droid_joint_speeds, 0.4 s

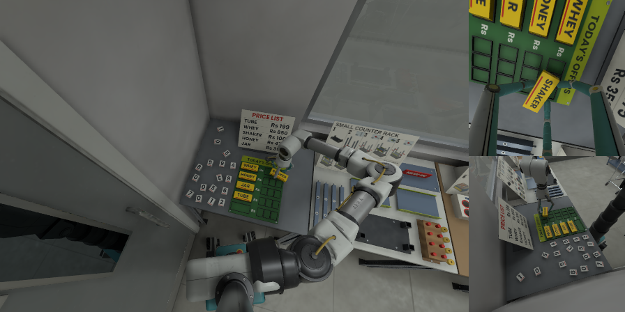R joints 84 62 -109 98 -98 66 -107, 467 -312 62, 0 -1 -100, 82 -57 1, 50, tips 0 -35 199, 26 16 199, -25 16 199. Torso joints 447. Base. Camera 43 -19 1152, 45 -5 -89, -12 -99 -1

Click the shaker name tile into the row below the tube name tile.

[-0.06, -0.24, 0.01, 0.41, -0.21, 0.09, 0.51, 0.81, 0.000, 0.005, -0.001, -0.003, -0.002, -0.001, 0.004, -0.003, -0.001, 0.001, 0.000, 0.000, 0.000]
